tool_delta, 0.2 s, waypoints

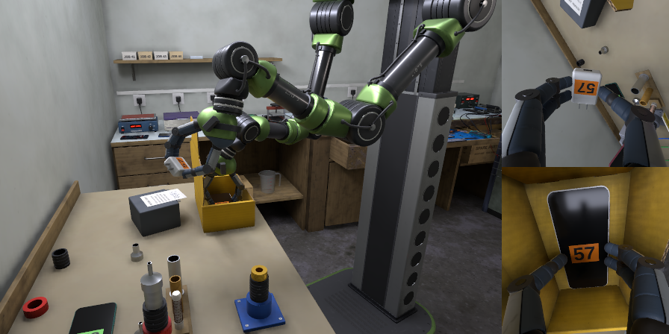R -87 443 931, 2 100 0, 97 -2 25, 55, tips 0 -36 145, 12 36 147, -12 36 147. L -149 233 675, -72 70 4, 61 65 -45, 35, tips 0 26 145, 12 -26 146, -12 -26 146. Base. Camera 485, 0 34 94, 100 0 0

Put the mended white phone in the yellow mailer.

R500500500500500500497t500497501i500503500m500503500 L500500500500500500485t500487496i500510498m500512497 B500500500
